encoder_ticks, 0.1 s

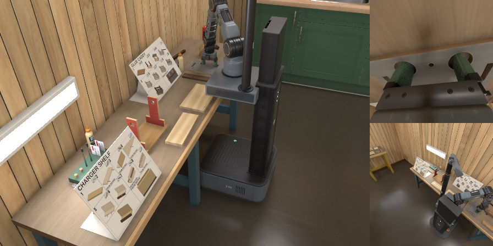R joints 47 48 114 0 19 -133, 330 -288 13, 0 0 -100, -100 6 0, 82. Torso joints 561. Base. Camera -492 1927 1305, 34 -72 -61, -92 -39 -5
2580,2589,3345,2045,2260,531,82,561,0,0,2048

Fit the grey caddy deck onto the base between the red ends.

2580,2570,3354,2045,2271,532,72,561,0,0,2048
